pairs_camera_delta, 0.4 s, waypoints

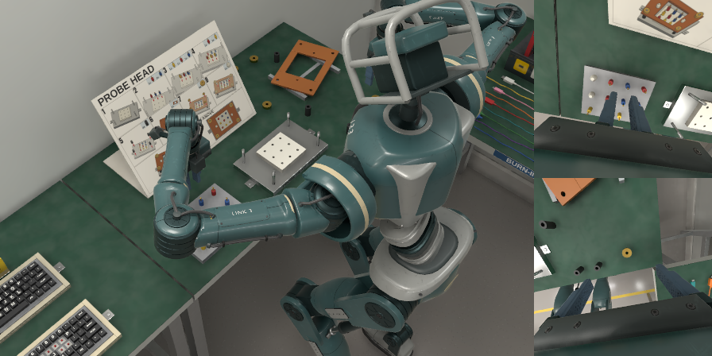R 324 -304 1795, 0 62 78, 68 -57 46, 110. L -186 8 1575, 1 62 78, 67 -58 46, 22. Base. Camera 1357, -1 -62 -78

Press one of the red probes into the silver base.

R: position x=+0 y=+0 z=+0 rotation rx=+0.0 ry=+0.0 rz=+0.0 | L: position x=-15 y=+46 z=+13 rotation rx=-0.3 ry=+0.0 rz=+0.1 | base forward=+0 left=+0 turn_left=+0.0
